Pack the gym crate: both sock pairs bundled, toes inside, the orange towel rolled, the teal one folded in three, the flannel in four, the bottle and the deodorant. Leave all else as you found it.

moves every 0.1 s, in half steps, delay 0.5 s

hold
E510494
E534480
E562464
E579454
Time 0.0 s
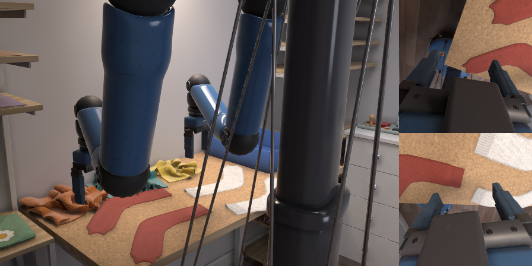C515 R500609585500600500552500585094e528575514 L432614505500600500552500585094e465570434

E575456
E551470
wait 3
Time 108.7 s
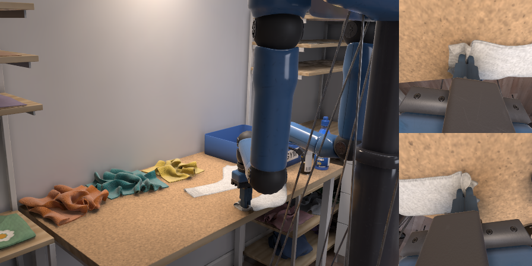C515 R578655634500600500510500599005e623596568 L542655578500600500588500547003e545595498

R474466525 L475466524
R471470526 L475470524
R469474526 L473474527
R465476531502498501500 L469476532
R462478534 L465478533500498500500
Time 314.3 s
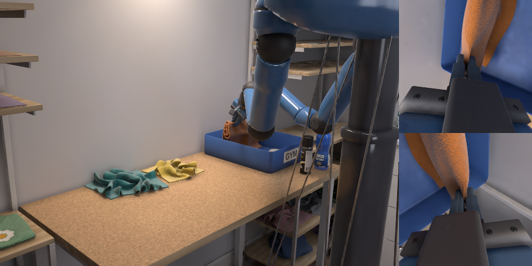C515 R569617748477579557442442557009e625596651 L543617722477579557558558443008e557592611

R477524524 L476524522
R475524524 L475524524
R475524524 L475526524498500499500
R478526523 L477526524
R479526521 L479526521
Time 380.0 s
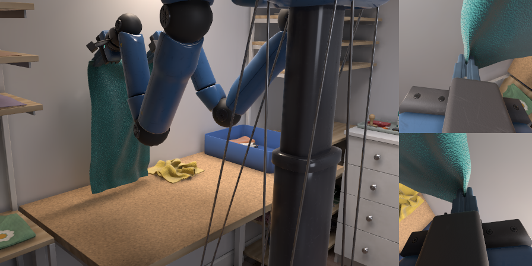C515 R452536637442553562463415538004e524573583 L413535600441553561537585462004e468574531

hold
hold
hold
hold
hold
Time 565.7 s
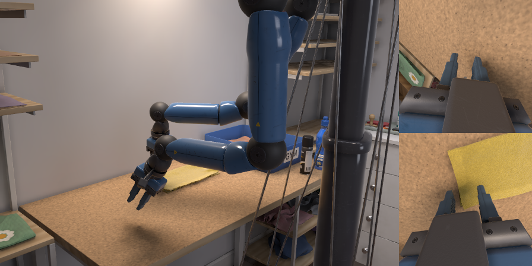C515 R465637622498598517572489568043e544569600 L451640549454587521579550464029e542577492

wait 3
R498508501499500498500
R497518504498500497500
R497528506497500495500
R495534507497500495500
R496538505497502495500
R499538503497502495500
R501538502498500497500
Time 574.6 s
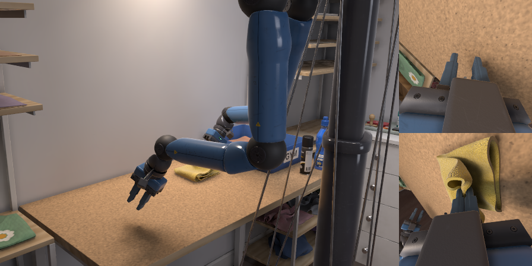C515 R505643665449576460562565545005e568572620 L451640549454587521579550464029e542577492

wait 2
R502502503501502497500
R504506507502504495500
R507512508502504495500
R509516509503504494500
R510518510505504493500
R510520510505502493500
R507516508505500493500
R506510506504500495500
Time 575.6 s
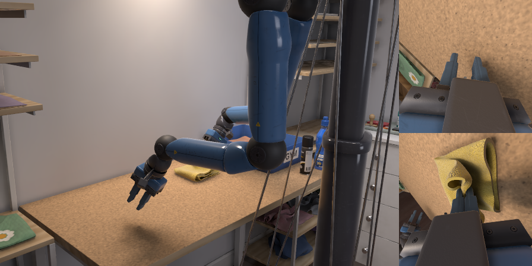C515 R505644666450578462564563544005e568572620 L451640549454587521579550464029e542577492

R504506503503500496500
hold
hold
hold
R500498500500500500510
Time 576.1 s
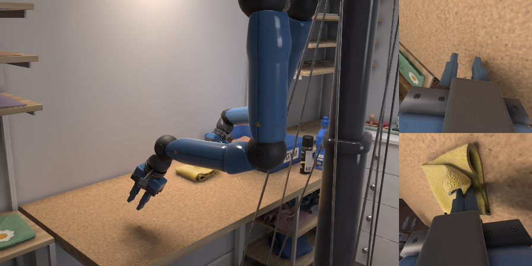C515 R508649668454582466568557546005e567572621 L451640549454587521579550464029e542577492

R501496502500500500511
R502496503
R502496503501502502515
R502496503
R501496502500500500500
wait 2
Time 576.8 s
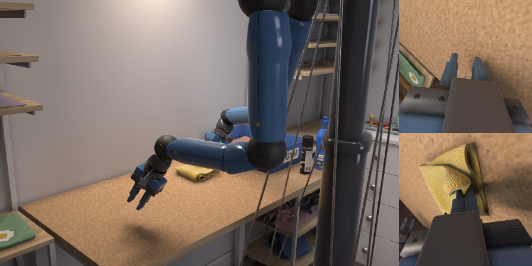C515 R508649669455583466569556546007e567572621 L451640549454587521579550464029e542577492

R500500500
hold
hold
R506496506502500499500
R511494512503500498504
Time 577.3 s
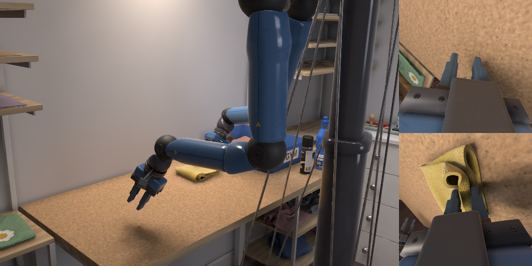C515 R508648669455583467569556546022e568572621 L451640549454587521579550464029e542577492

R516488516503498496500
R516484516504498495507
R515480515509496492500
R514476513513494490505
R512470509515494489500
R510470506515494489500
R506474503511496491500
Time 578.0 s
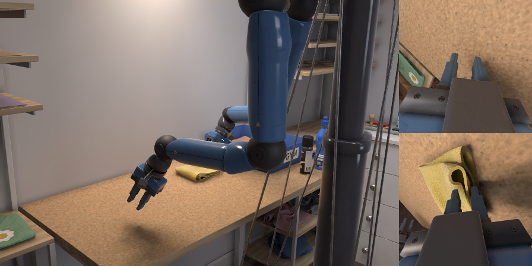C515 R511647672456584468569554547022e568572622 L451640549454587521579550464029e542577492

R505480502508496493500
R503488501
hold
R500500500
hold
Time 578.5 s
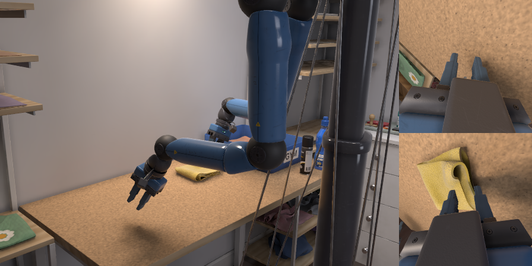C515 R514640675465591477571542556033e569573618 L451640549454587521579550464029e542577492

R499500498502500499505
R491496491504500495500
R479492479509500491513
R468492467514500483500
R460494458518500479506
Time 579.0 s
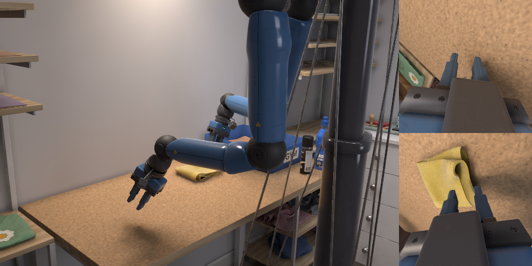C515 R515637675468592479571538559033e569573617 L451640549454587521579550464029e542577492

R459496456520500478500
R459498456520500478504
R460506458520500478500
R460512458519500476504
R463518459517500477500
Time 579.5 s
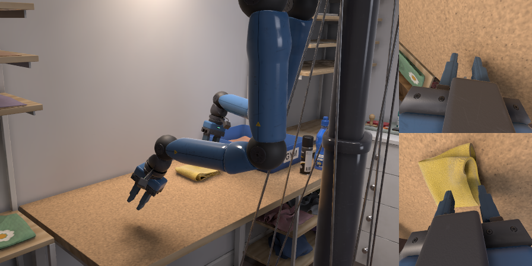C515 R509636670477596487574526562051e569574613 L451640549454587521579550464029e542577492

R464522461517500477500
R471520468514500481500
R480516477511500487500
R491508489
R498502497499500498503
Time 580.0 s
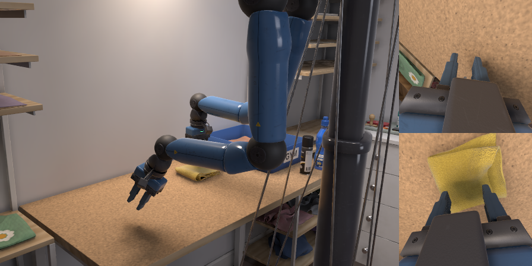C515 R498637658500600505577497564060e564574608 L451640549454587521579550464029e542577492

hold
R500500500500500500500
hold
hold
hold
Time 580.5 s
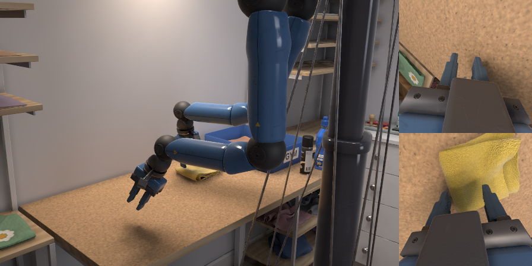C515 R493641652512598515576481563060e556573607 L451640549454587521579550464029e542577492

R499506498
R498516497498500501500
R495526496
R496532497
R499534498
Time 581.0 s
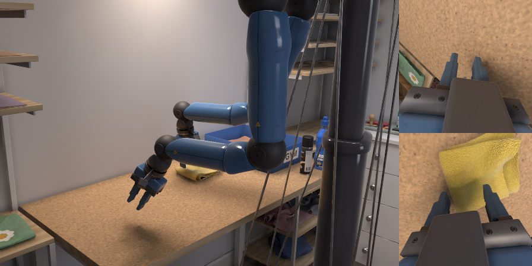C515 R493642652513598515576481563063e556573607 L451640549454587521579550464029e542577492

R500534500
R501528502
R501518502
R502510499
R502504499
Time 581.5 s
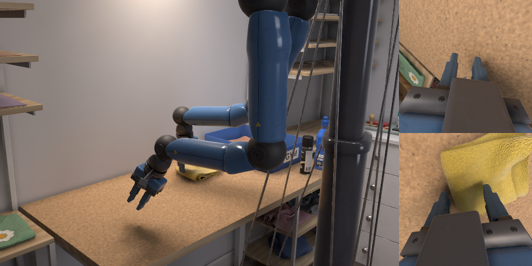C515 R492648651513598514576481563063e554572608 L451640549454587521579550464029e542577492

R500500500498500501500
hold
hold
R504502503503500498495
R505500504504500495500
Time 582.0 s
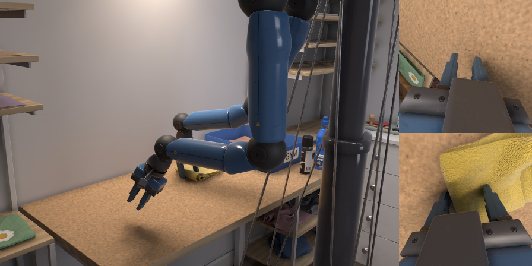C515 R492653651512598514576481563063e553571608 L451640549454587521579550464029e542577492

R506500503506500494494
R507500505506500494500
R505500504506500494494
R505500504506500494500
R505500504505500493494
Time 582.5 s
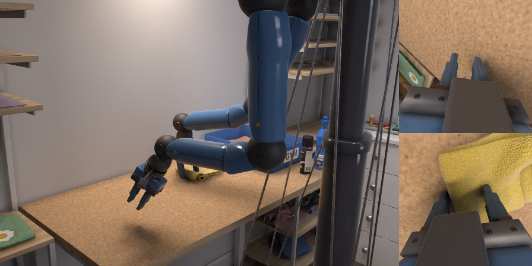C515 R492653652513598515576480562063e553571608 L451640549454587521579550464029e542577492

R505500504505500493500
R505500504504500495494
R505500504504500495500
R505500504505500493494
R505500504505500493500
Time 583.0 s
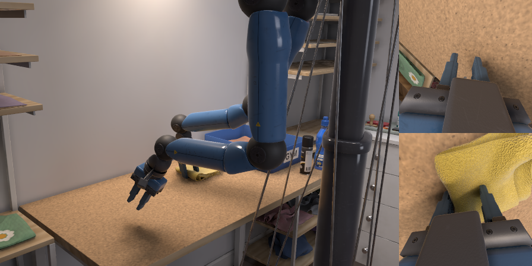C515 R494653653519596521574472561045e551571608 L451640549454587521579550464029e542577492

R505500504506500494494
R505500504506500494500
R504500503505500493494
R504498503505500493500
R503500501503500496494
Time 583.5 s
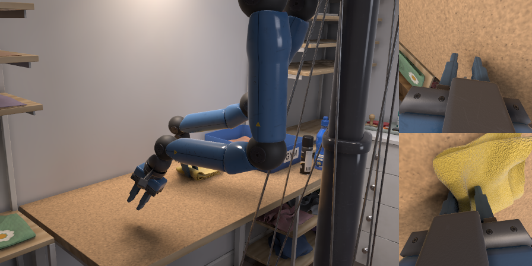C515 R495653654525594525572465560033e549570609 L451640549454587521579550464029e542577492

R503502501502500499500
R501502502500500500494
R500500500500500500500
hold
hold
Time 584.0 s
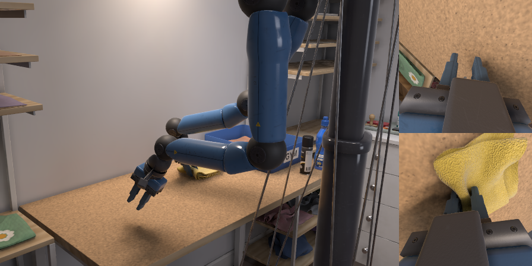C515 R496653654530591530570458558020e546569609 L451640549454587521579550464029e542577492

R500502500500500500494
hold
hold
hold
R501500502
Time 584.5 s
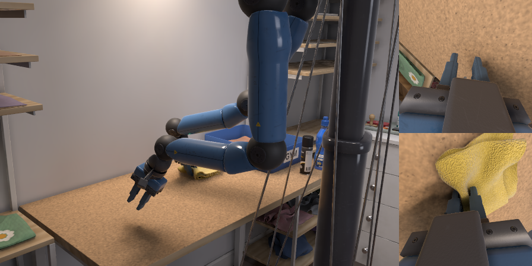C515 R496653655530591530570458558018e546569609 L451640549454587521579550464029e542577492

R501490502499500503500
R501478502496500505500
R505464504494500506504
R508452507493500508500
R512450509491500509500
R516452512493500508500
R518454515493502508500
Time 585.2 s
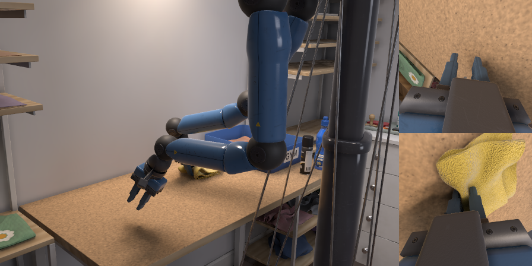C515 R496652655529591530570458558017e547569608 L451640549454587521579550464029e542577492

R520454516491500509500
R518452515492500507500
R516452512492500507504
R515452510493500508500
R514452508495500507500
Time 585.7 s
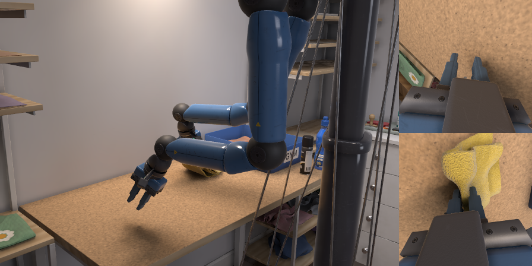C515 R498641656523594524573467560016e556573607 L451640549454587521579550464029e542577492

R513450507494500506500
R512450505494500506504
R510458501496500505500
R507470501497500504504
R503484501
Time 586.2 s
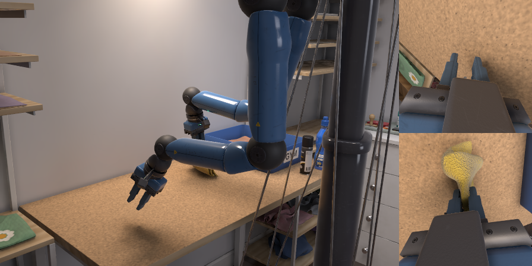C515 R503627660514598516575479562016e562574607 L451640549454587521579550464029e542577492

hold
hold
R500500500
hold
hold
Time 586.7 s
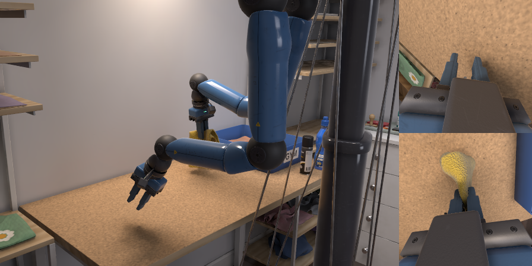C515 R506615661509599512576486563012e563574607 L451640549454587521579550464029e542577492

hold
hold
hold
hold
hold
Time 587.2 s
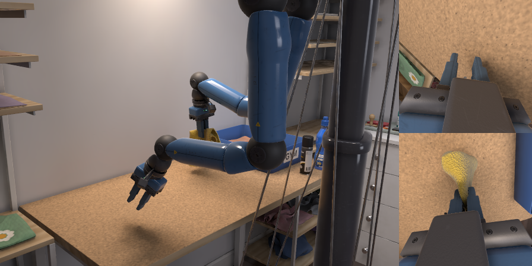C515 R506615662509599512576486563012e563574607 L451640549454587521579550464029e542577492

hold
hold
hold
hold
hold
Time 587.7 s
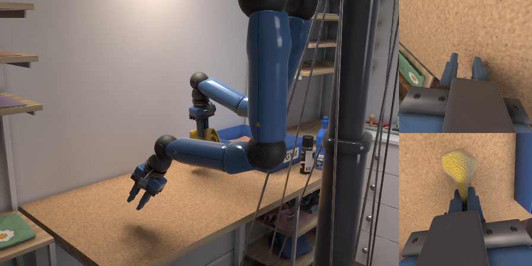C515 R506615662509599512576486563012e563574607 L451640549454587521579550464029e542577492

hold
hold
hold
hold
R492490502501496502500 L496488497500500500503
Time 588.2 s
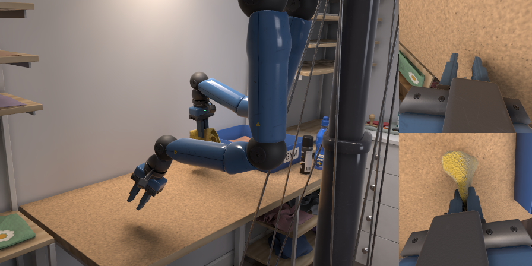C515 R506615662509599512576486563012e563574607 L451640549454587521579550464029e542577492

R483478507502492503500 L495476496501500502504
R472466511505486504500 L492464493501502502500
R466458512506482506500 L488454491502502503505
R464454513507480505500 L485448490
R462452514507480505500 L485448490502502503500
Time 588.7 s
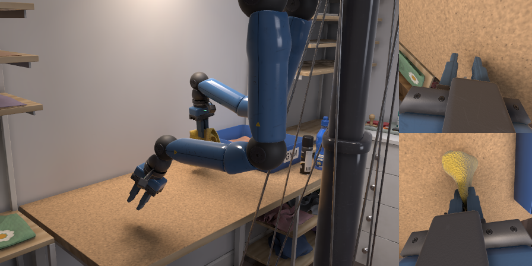C515 R506615662509599512576486563012e563574607 L451640549454587521579550464029e542577492

R461454513507480505500 L486448492
R461454513507480505500 L488448491502500503504
R462454514507480508500 L486448492
R464454513507480508500 L485452490500502504500
R470462512507484505500 L489460492
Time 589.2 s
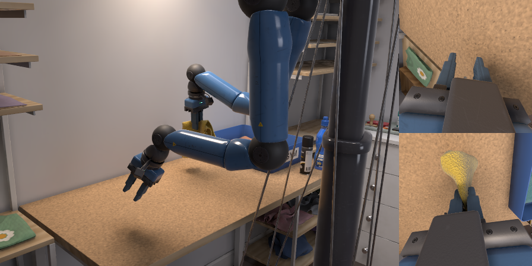C515 R498606664502598517568486572012e559573610 L449630547453585522577552464035e544576491

R479474507504488503500 L493470495
R489486504 L496484497
hold
hold
hold
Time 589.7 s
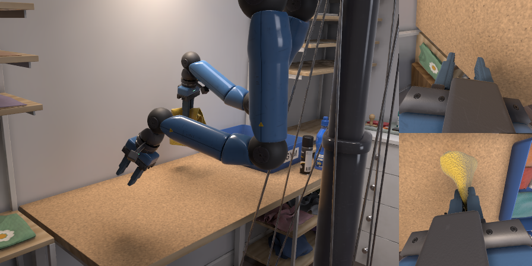C515 R488593668493597523554484583012e552570614 L445616545450583524575555463039e543577492

hold
hold
B500499499
B500499493
B499498483
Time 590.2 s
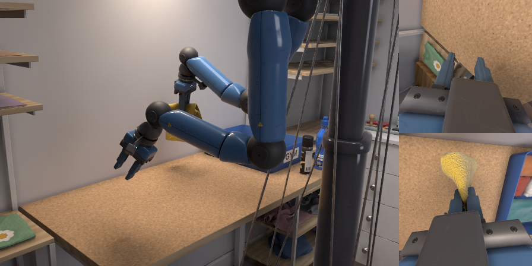C515 R485590669491597524550483585012e550569615 L444612544450583524574556463039e543577493

B498498470
B497497459
B497496448
B497495440
R501500502500500500504 B497494433
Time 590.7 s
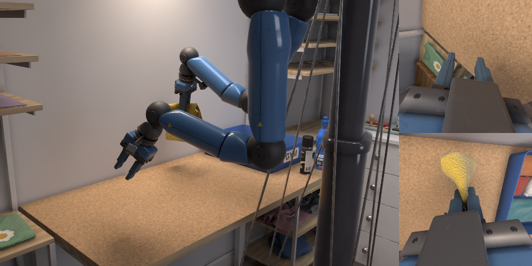C515 R486589670491597525551483585012e550569616 L444612545450583525574556462039e542577493

R500500500 B496494428
B496494424
B495494424
B496494426
B496494429
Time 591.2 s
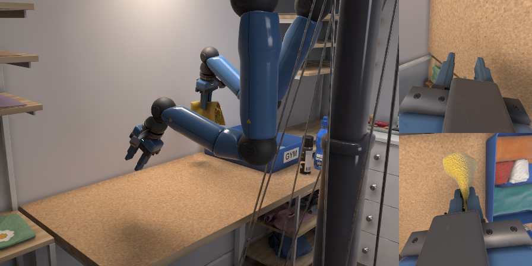C515 R512589684495597526564483575012e566569620 L449612568455583533567556451039e538577500

R501498498503502499500 B496495434
B496495441
B498496451
B498497461
B499498472
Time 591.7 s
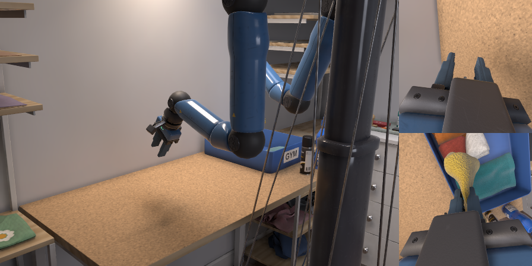C515 R559590699502597526582484554011e593569621 L467612605466583544550555434039e533577515

B499499485
hold
hold
hold
hold
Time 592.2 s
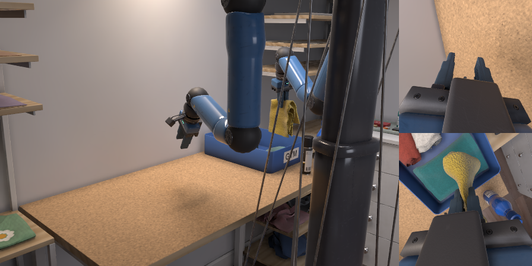C515 R596590700508596526592483535011e613569617 L486612628476583550535556425039e531577526

hold
hold
hold
hold
hold
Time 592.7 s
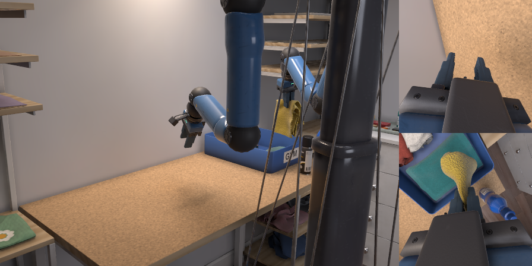C515 R600589700509596525593483533011e615569616 L488612630477583551533556424039e531577527

hold
hold
hold
hold
hold
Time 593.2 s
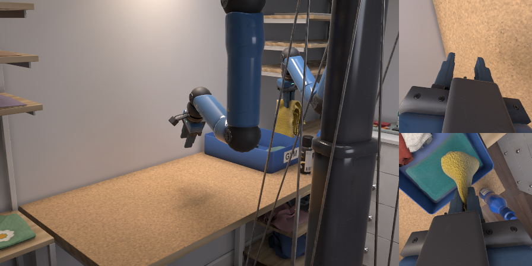C515 R601590700509596525593483533011e615569616 L489612630477583551533556424039e531577527

hold
hold
hold
hold
hold
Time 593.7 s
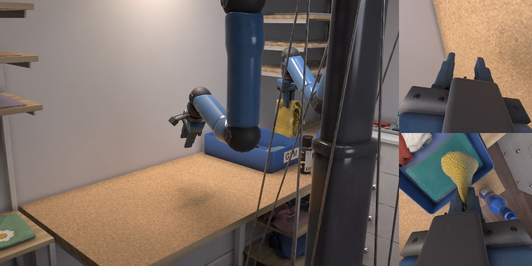C515 R601590700509596525593483533011e615569616 L489612630477583551533556424039e531577527

hold
hold
hold
hold
hold
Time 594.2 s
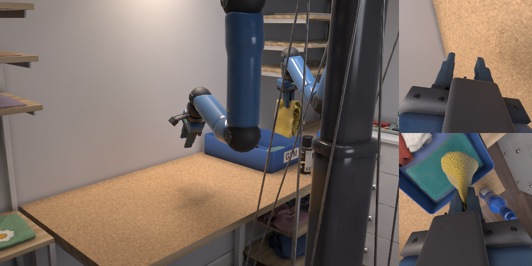C515 R601590700509596525593483533011e615569616 L489612630477583551533556424039e531577527

hold
hold
hold
hold
R502500511498496499500
